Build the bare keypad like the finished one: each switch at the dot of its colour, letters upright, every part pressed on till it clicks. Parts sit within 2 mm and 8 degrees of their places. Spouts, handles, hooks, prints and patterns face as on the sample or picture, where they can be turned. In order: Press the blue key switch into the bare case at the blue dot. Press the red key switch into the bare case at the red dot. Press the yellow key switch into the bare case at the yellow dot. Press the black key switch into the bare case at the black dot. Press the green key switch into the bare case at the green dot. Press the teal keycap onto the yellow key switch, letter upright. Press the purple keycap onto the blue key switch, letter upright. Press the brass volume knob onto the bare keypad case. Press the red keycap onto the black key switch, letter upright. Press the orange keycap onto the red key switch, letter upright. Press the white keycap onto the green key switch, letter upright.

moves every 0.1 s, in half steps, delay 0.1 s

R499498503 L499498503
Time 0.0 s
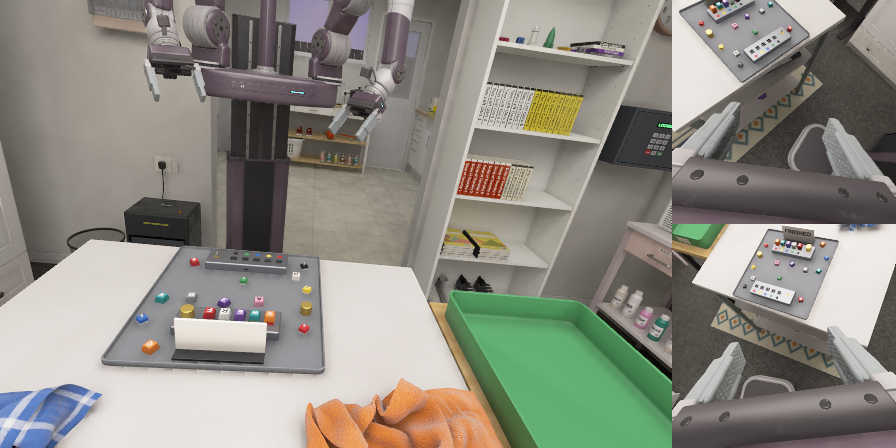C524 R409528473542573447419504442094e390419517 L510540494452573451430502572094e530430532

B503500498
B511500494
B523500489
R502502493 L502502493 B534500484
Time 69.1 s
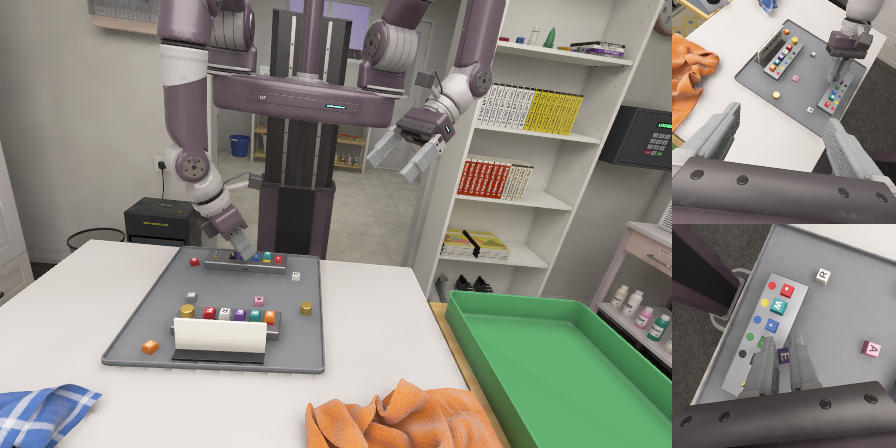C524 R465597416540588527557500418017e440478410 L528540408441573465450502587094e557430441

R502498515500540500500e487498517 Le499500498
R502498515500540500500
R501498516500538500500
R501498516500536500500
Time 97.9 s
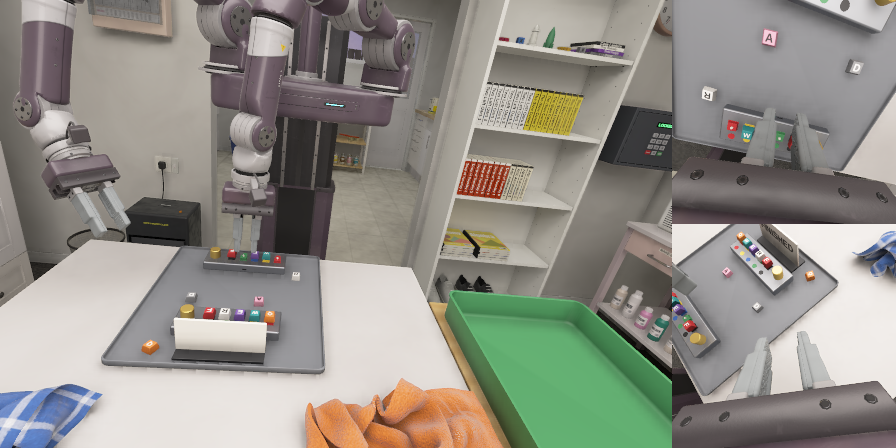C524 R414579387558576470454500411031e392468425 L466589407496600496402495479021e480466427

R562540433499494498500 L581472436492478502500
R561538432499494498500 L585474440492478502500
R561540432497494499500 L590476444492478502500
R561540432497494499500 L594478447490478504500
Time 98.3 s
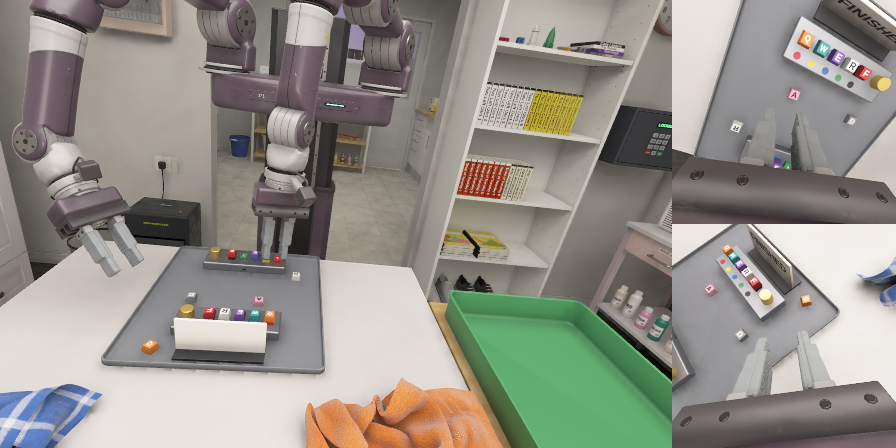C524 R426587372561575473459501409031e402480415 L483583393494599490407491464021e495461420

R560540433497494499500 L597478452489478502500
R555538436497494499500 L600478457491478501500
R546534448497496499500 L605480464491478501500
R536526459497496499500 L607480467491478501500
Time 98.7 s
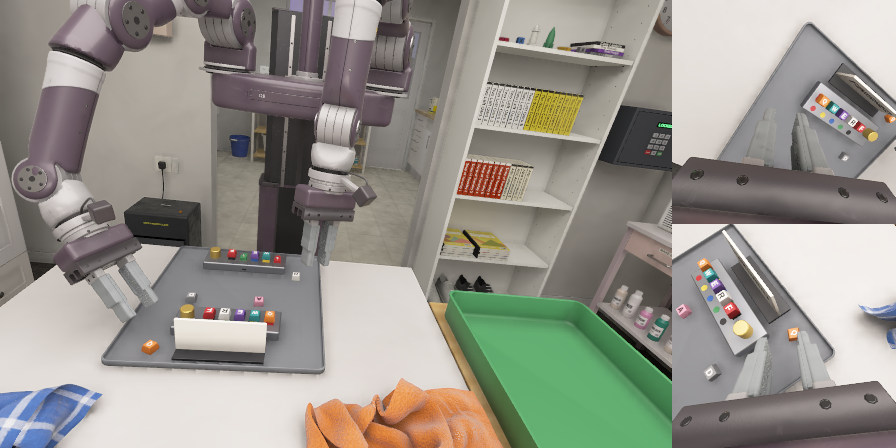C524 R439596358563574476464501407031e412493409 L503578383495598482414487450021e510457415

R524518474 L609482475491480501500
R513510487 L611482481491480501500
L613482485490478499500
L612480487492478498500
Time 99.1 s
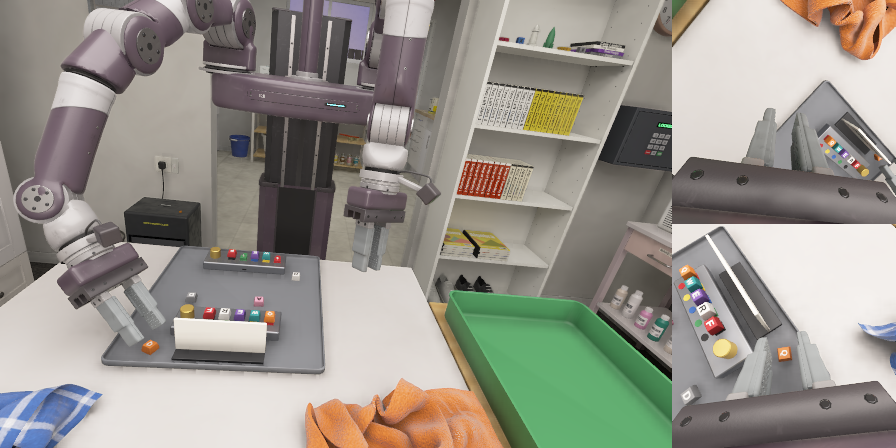C524 R443600353563574477465500406031e416502407 L525575377498597475423483439021e525454414

L612480495491478496500
L612482499491478496500
L612484506492480495500
L611484512492480495500
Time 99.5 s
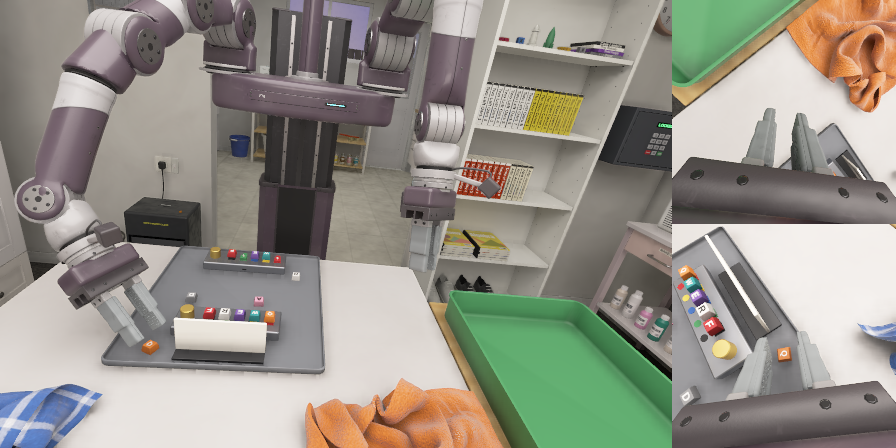C524 R443600353563574476465500406031e416502408 L548571376504595469433480428021e540451416

L609484517492478495500
L610482522492478495500
L604484528493480493500
L593486530494482494500
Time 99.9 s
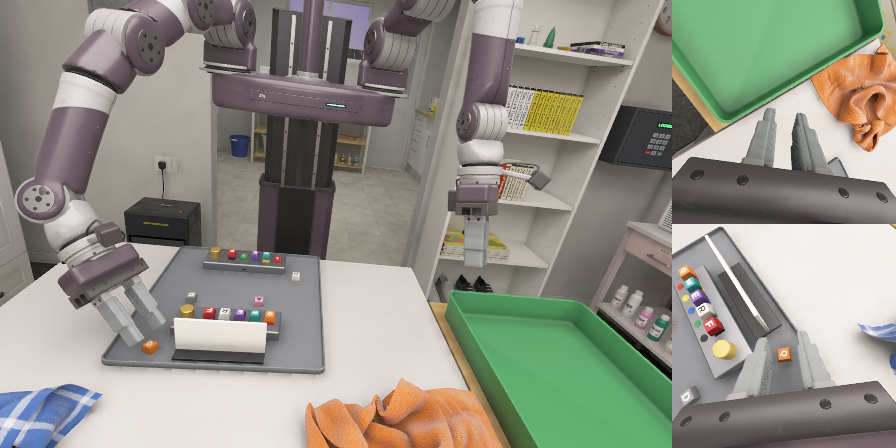C524 R443600353563574476465500406031e416502408 L571568379512593465444477420021e555449421

L575488527494484494500
L555490520497488495500
L532494513
L513498506499496498500
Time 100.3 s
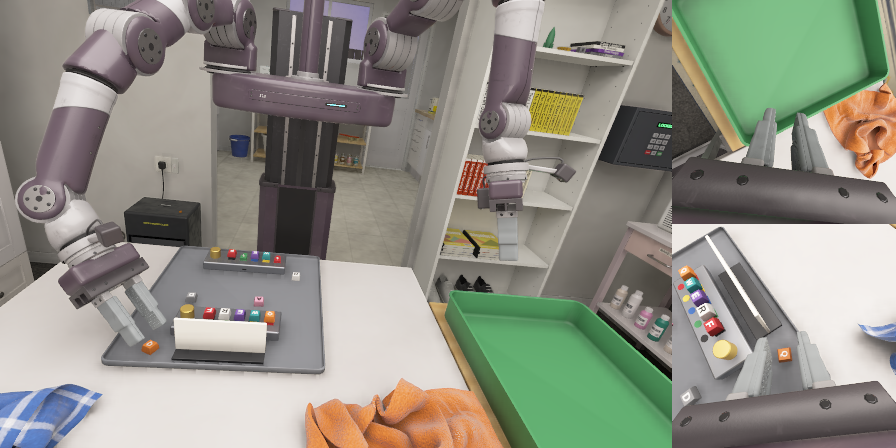C524 R443600353563574476465500406031e416502408 L585566384518592464451477416021e563448426

Le446554592
L499498503e446552592
L499498503e444552593
Le444552593
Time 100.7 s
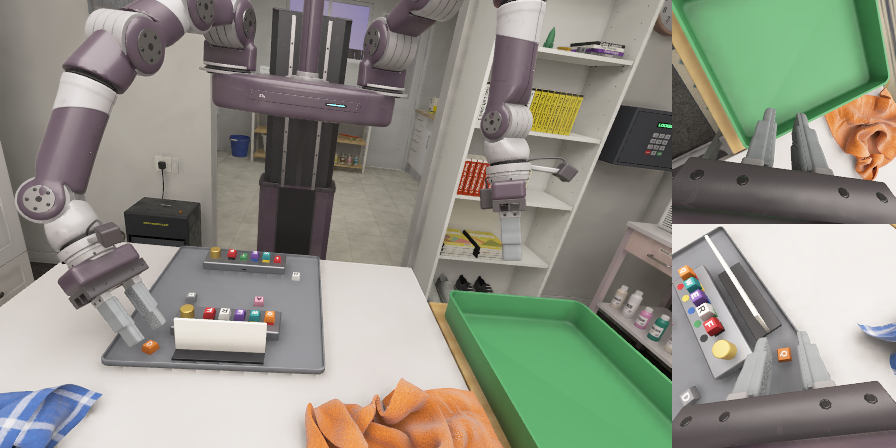C524 R443600353563574476465500406031e416502408 L586566384519591464452477415021e564448426

Le446552592
Le446552592
Le446552592
Le446552592
Le446552592
Le446552592
R497498502 Le446552592
Le446552592
Le446552592
R501498502 Le446552592
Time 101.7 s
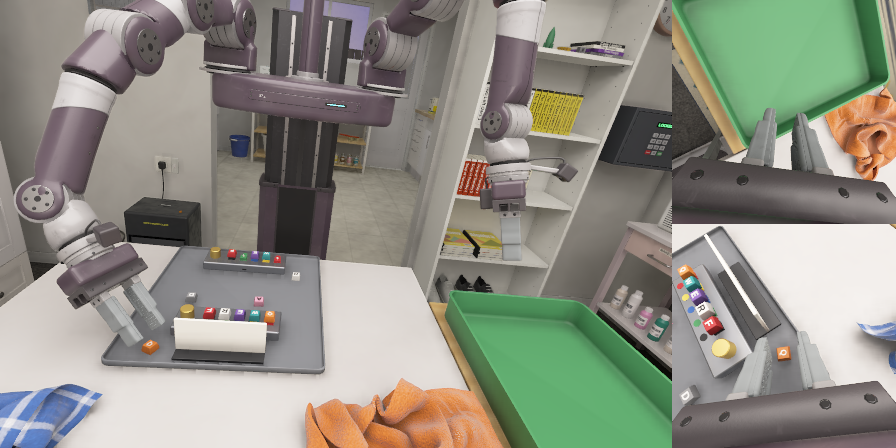C524 R443600353563574476465500406031e416502408 L586566384519591464452477415021e564448426

Le446552592
Le446552592
Le446552592
Le446552592
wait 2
R505506504
R510516505500502500500
R510522505
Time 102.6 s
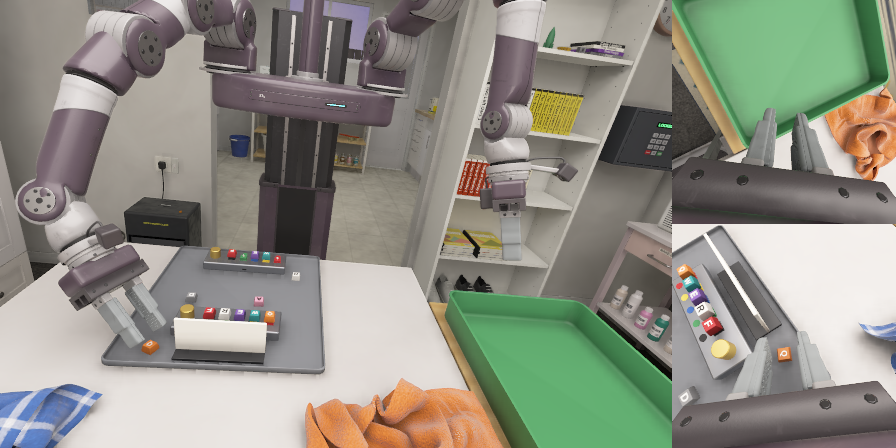C524 R444601353563574476465500406031e416503408 L586566385519591464452477415021e564448426

R507522503500502500500
R504518502
R499512503
hold
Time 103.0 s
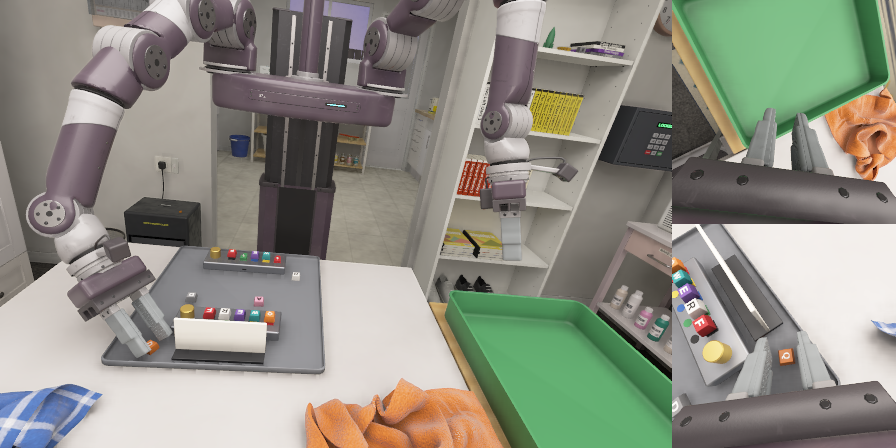C524 R445606353563574476464500407031e417507408 L586566384519591464452477415021e564448426

hold
R501498502500500500469
hold
hold
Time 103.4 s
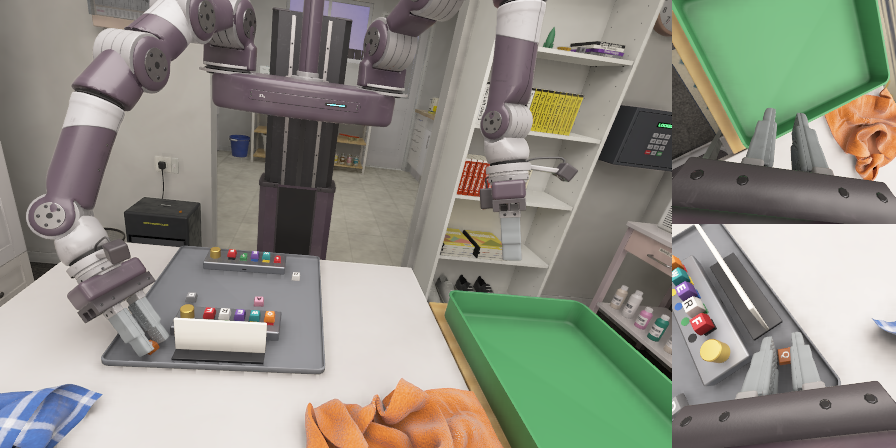C524 R445606353563574476464500407017e417508409 L586566385519591464452477415021e564448426

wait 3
R499482503
R500462504
R502436508
R509422518500496500500
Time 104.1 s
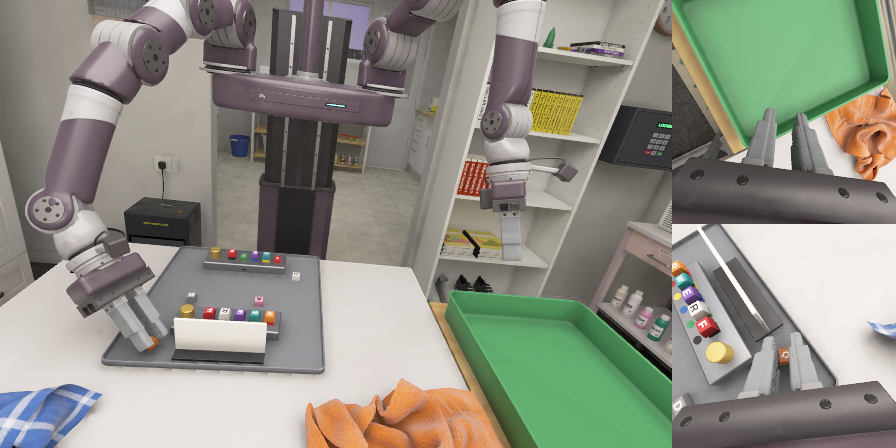C524 R445603353563574475463500407017e417504408 L586566384519591464452477415021e564448426

R521422546500490500500
R535438577502486499500
R545458597502482499500
R549478603502480499500
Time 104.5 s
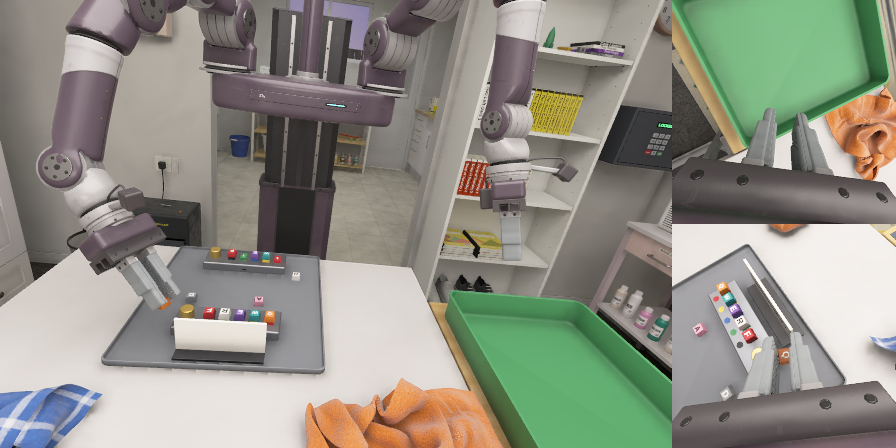C524 R449588362563574478468499405017e418484408 L586566384519591464452477415021e564448426

R551492605502480499500
R551502605501480497500
R549508606501478497500
R549512606500478500500
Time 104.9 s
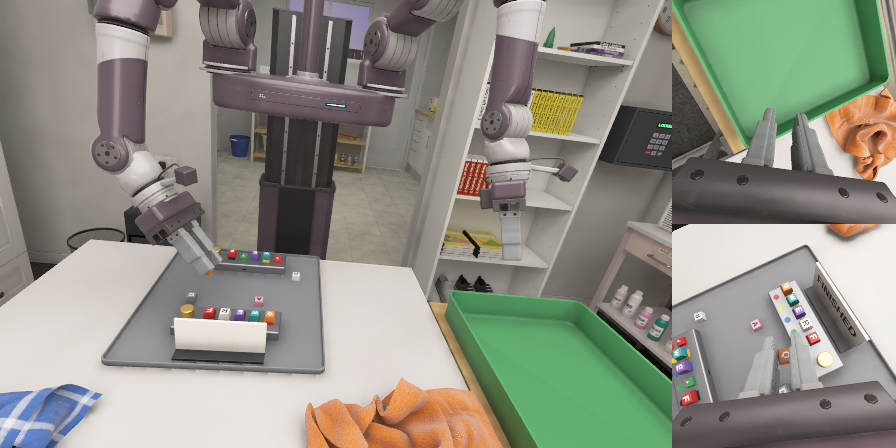C524 R459586383566574487481499402017e423477411 L586566385519591464452477415021e564448426

R548516604500480500500
R548520604502482499500
R546522601502482499500
R540522593500482500500
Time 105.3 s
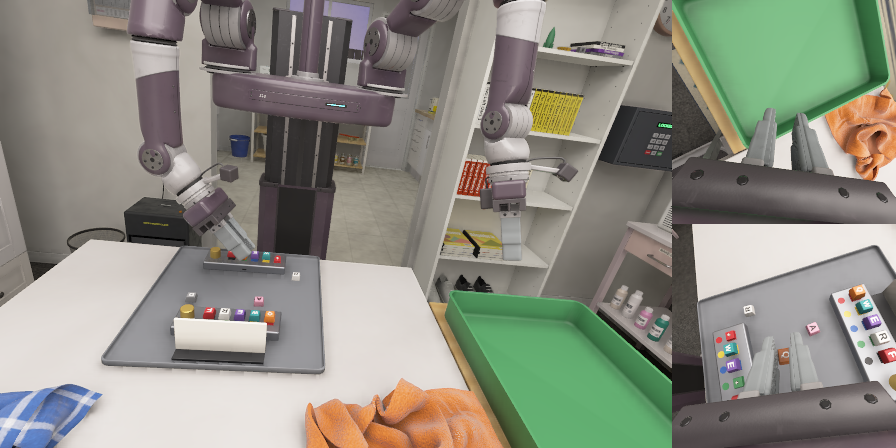C524 R469590405567574497496500400017e430478414 L586566385519591464452477415021e564448426

R533520576500486500500
R524518558500490500500
R514512534
R506506517
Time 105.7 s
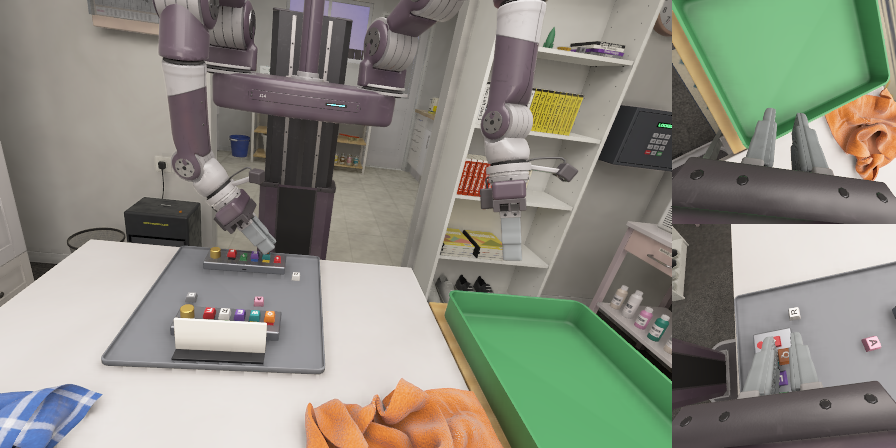C524 R477594421567574504506500400017e437483417 L586566385519591464452477415021e564448426

R501500506499498498500
hold
R498498501500500500500
hold
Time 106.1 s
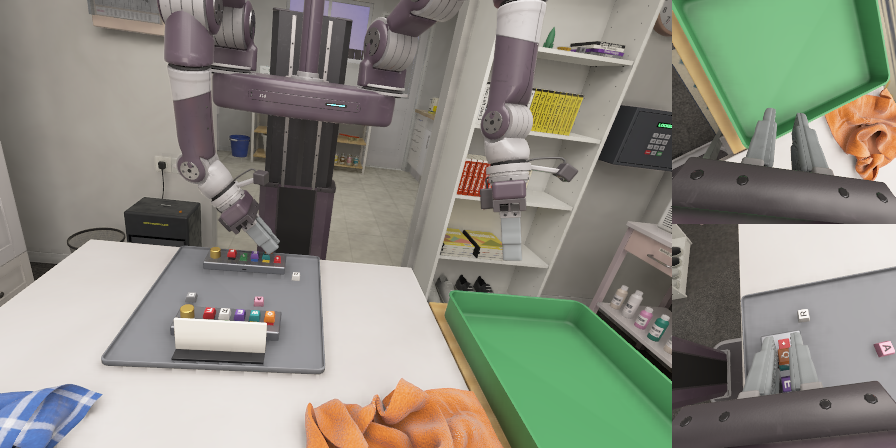C524 R478595423567574505508500400017e438484418 L586566384519591464452477415021e564448426

hold
R507500503
R515502505
R519504507
R518506506
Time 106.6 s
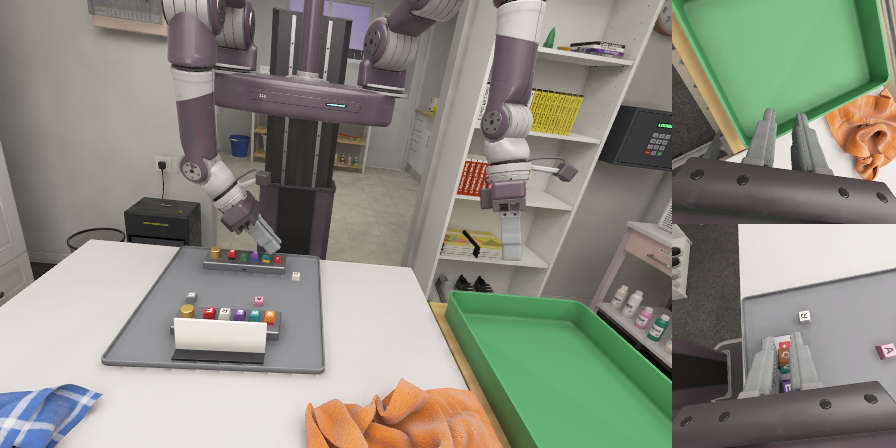C524 R479596424567574505507500400017e440484418 L586566385519591464452477415021e564448426

R512510504
R505510504
R499508503
R498508501
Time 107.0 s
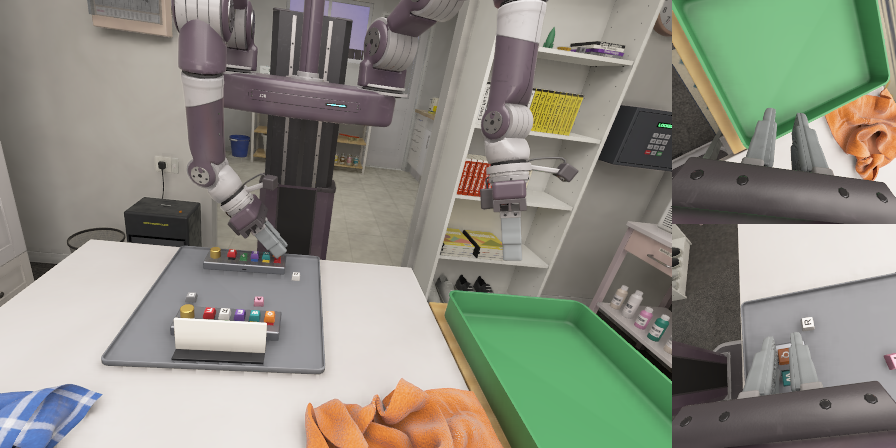C524 R482598424567574505507500400017e443486419 L586566385519591464452477415021e564448426

R498508501
R499508503
R498508501
R498510501
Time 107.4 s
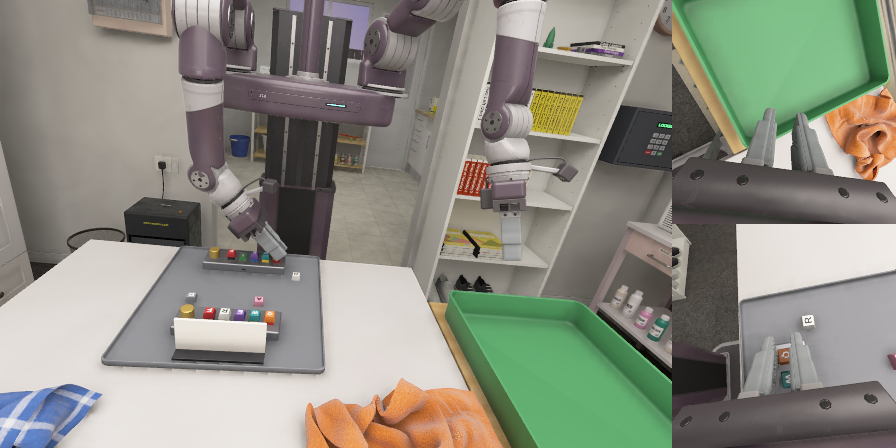C524 R482600424567574505507500400017e443488419 L586566385519591464452477415021e564448426

R498512501
hold
hold
R499504503
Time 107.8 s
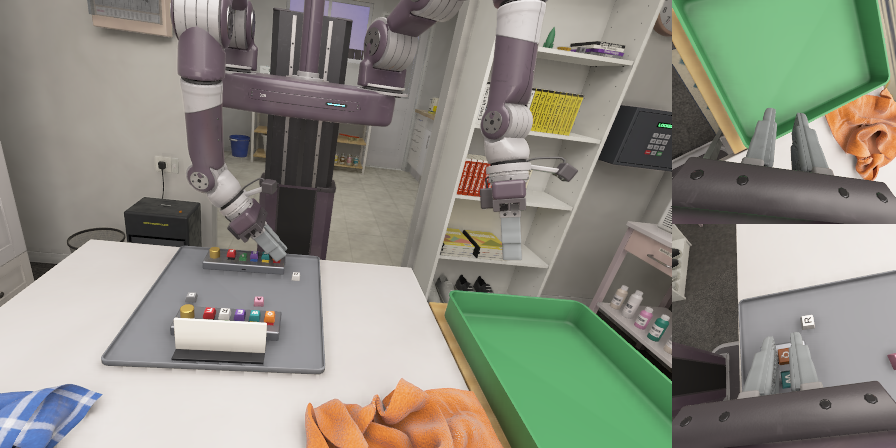C524 R482600424568573505507500400017e442489418 L586566385519591464452476415021e564448426

R499498503501500502514
hold
hold
hold
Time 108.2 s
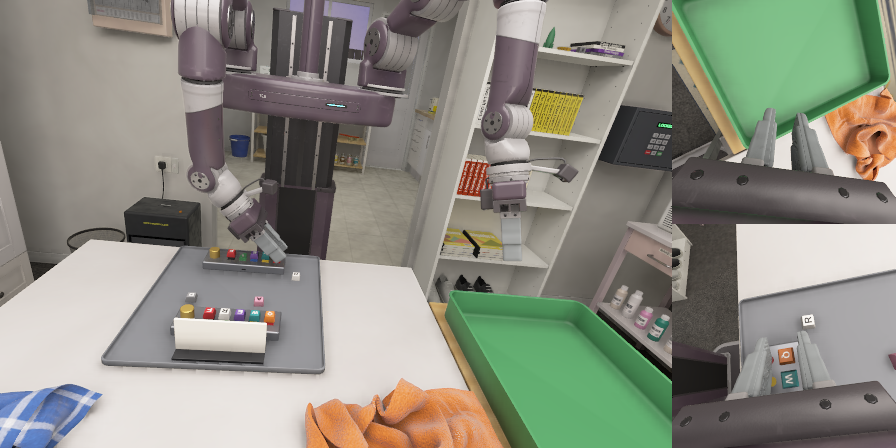C524 R482600424567574505507501400031e443488418 L586566384519591464452477415021e564448426

R499496503
R498488501498496501500
R500480500499492503500
R501482502499484506500
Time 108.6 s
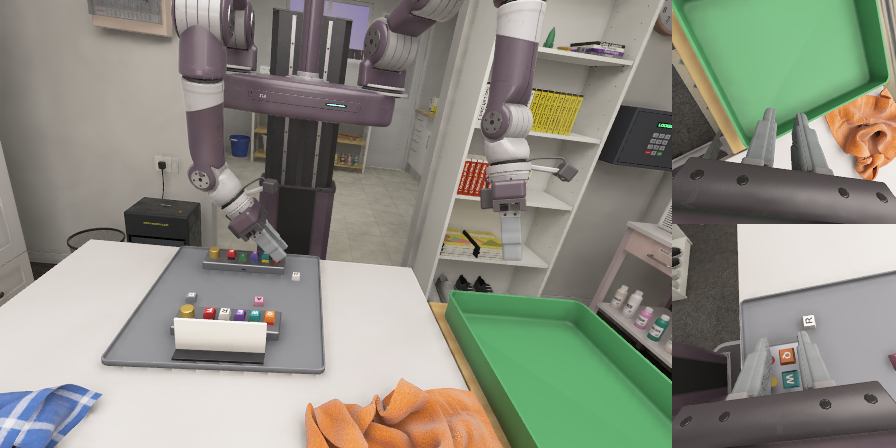C524 R482599424567574506508500400031e443487419 L586566385519591464452477415021e564448426

R504488502499476506500
R504492502498468508500
R504494502499464510500
R504496502496464509500
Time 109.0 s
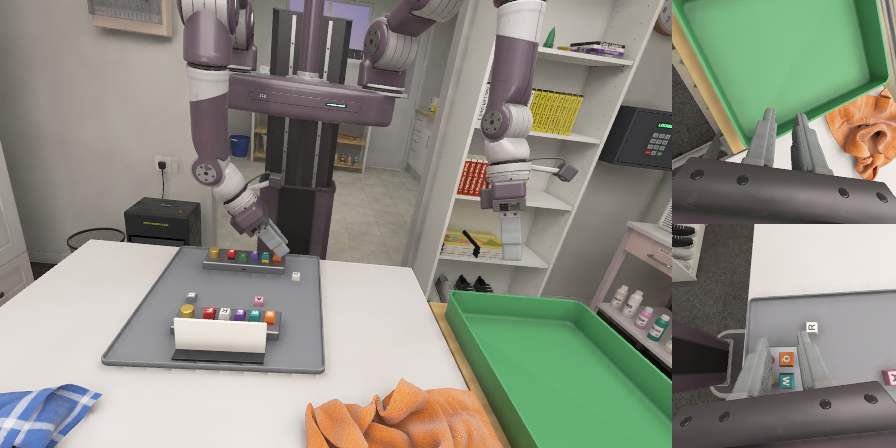C524 R483596424562577515524500403031e446482417 L586566385519591464452477415021e564448426

R502496503496464509500
R502496503496462509500
R504498502495462508500
R502498503495464508500
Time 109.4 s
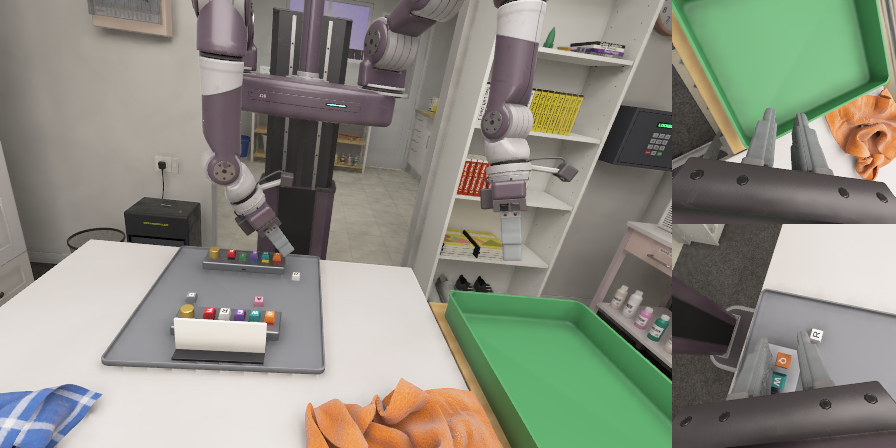C524 R484595424550582528550500413031e452479415 L586566385519591464452477415021e564448426

R502498503495464508500
R501498502494464506500
R501500502494464506500
R501498502493462504500
